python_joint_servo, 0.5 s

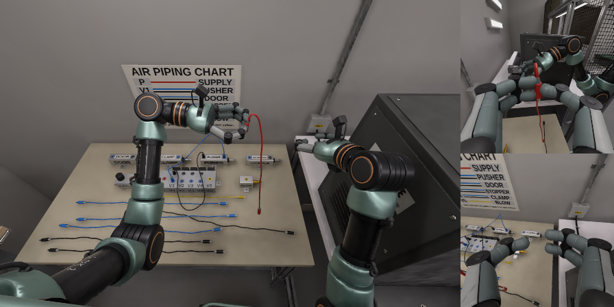R joints 10 -3 135 11 -87 79, 557 -180 366, 83 22 -52, 26 -97 0, 21, tips 0 -20 129, 12 19 130, -12 18 130. L joints 29 -1 102 87 -96 40, 500 -2 454, -5 -99 -9, -100 5 0, 4, tips 0 12 129, 12 -9 131, -12 -8 131. Torso joints 810. Base. Camera 132 7 769, 66 7 -75, 10 -100 0
right.servo_j([0.169, -0.057, 2.354, 0.184, -1.519, 1.378])
right.gripper.move(0.021)
right.move_thumb(0.000, -0.020, 0.129)
right.move_index(0.012, 0.019, 0.130)
right.move_middle(-0.012, 0.018, 0.130)
left.servo_j([0.502, -0.021, 1.782, 1.513, -1.673, 0.706])
left.gripper.move(0.004)
left.move_thumb(0.000, 0.012, 0.129)
left.move_index(0.012, -0.009, 0.131)
left.move_middle(-0.012, -0.008, 0.131)
torso.move(0.810)
base.move(0.000, 0.000, 0.000)

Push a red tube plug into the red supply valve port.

right.servo_j([0.168, -0.057, 2.354, 0.186, -1.519, 1.378])
right.gripper.move(0.022)
right.move_middle(-0.012, 0.019, 0.130)
left.servo_j([0.451, -0.135, 1.701, 1.405, -1.708, 0.572])
left.gripper.move(0.000)
left.move_thumb(0.000, -0.002, 0.119)
left.move_index(0.012, 0.004, 0.123)
left.move_middle(-0.012, 0.005, 0.123)
